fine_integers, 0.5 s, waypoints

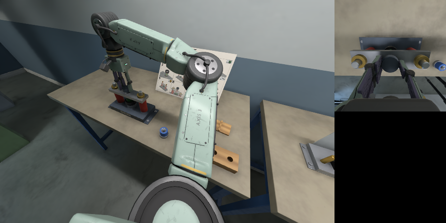R 671 298 157, 0 0 -100, -29 -96 0, 43. Base. Head 10 46. Camera 236 14 470, 69 12 -72, 17 -99 0
67065,29847,15736,-31047,4657,-2,4267,0,0,0,1715,7995

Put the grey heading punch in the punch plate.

67102,29787,14788,-31044,4671,-8,3320,-8,-15,-3,1721,7991
